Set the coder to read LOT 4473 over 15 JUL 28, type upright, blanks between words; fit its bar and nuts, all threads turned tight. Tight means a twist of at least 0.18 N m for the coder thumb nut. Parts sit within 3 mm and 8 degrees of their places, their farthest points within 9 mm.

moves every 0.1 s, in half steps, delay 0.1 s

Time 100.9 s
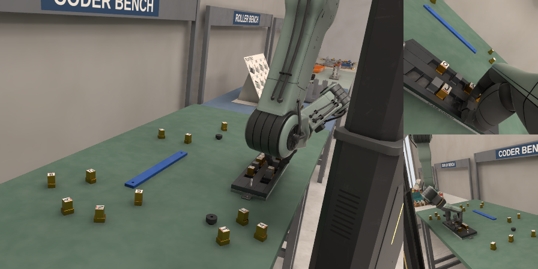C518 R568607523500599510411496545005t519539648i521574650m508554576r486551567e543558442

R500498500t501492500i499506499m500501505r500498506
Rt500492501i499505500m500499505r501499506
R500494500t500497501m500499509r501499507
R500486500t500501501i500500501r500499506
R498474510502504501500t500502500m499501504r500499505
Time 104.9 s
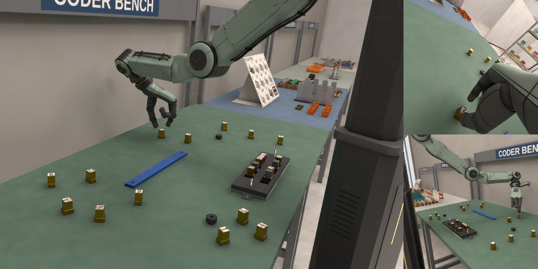C518 R472602585506600502593494537014t520533649i521580650m508553589r487548580e507532515

R502534496500498500500t500505500i500495500
R500532496i500495500
R501522498t500504500i501495500
R500510500t500501500i500498500
Rt500506498i501493498m500500499r500500499
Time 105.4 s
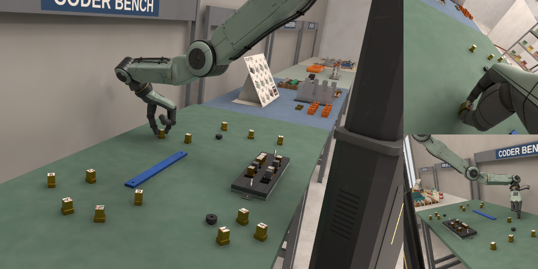C518 R472609585506600502592494538006t520538649i521574650m508553589r487548580e506532516

Rt501512497i502487496m500500496r500500496
Rt501516495i502484494
R500496500i502485495m500500496r500500496
R500492500m500500496r500500497
R500478500r500500497
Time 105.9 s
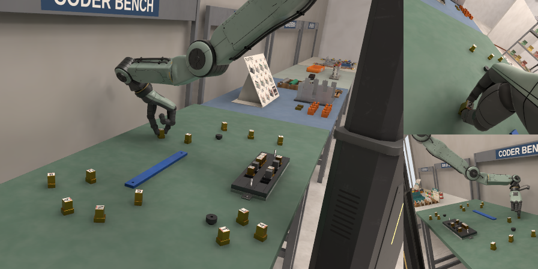C518 R472609585506600502592494538003t519540648i521571650m508553585r487549575e506532516

R502462501500498500500m500500496r500501497
R512448503500494500500t502514496m500500496r500501497
R521442502500490500500
R535456504500482500500i502487496m500500497r500501497
R550478505500474500500t502513496m500500497r500501497
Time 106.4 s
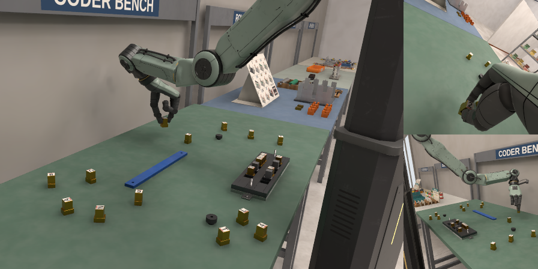C518 R474597585505600503590494543003t519540648i521571650m508553579r487550571e511537513

R560492507501470498500i502488496m500501497
R562496506501468498500t502512496r500501498
R568498502500464500500t502511497i502489497
R576500499500460500500
R582500495501458498500
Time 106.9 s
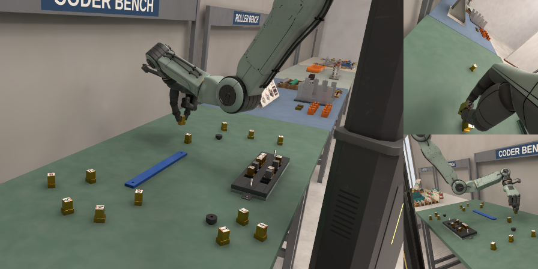C518 R494595586504600504569495572004t520540648i522572650m508554576r486551567e534555500

R589500489501454498500t501510497i501490496
R593500484500450500500i501491497
R596500476502448501500t501509498
R598500471502446501500t502511497i502489497
R592500466500448500500t502512496i502488496
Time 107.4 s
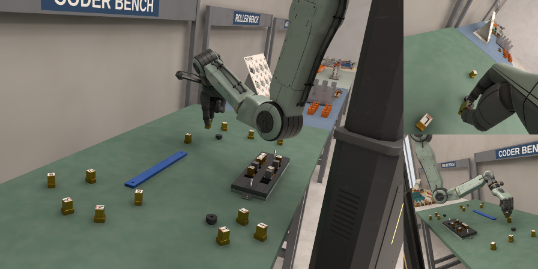C518 R517595582502600505532495595004t520540648i521572650m508554576r486551567e555563483

R582500464501452498500
R573500463501456498500t501511497
R565500462500460500500t501512497
R562500460500462500500t502514496i502487496
R559500457501462498500
